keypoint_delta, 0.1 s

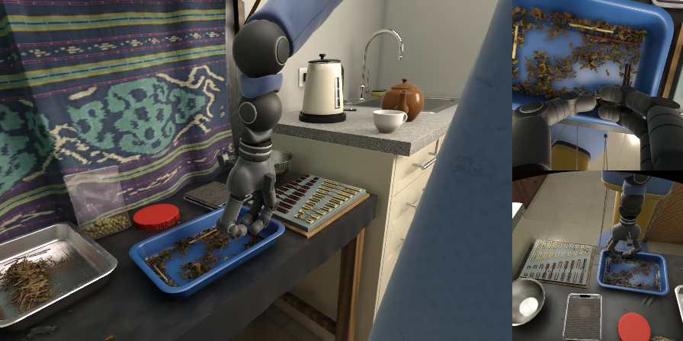R -36 332 544, -15 98 12, 63 0 77, 4, tips 0 -14 158, 15 12 160, -15 12 160. Base. Camera 385, -1 34 94, 100 4 0

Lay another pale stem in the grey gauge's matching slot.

R499506499504500504498500497t500500500i500500500m500500500 B500500500
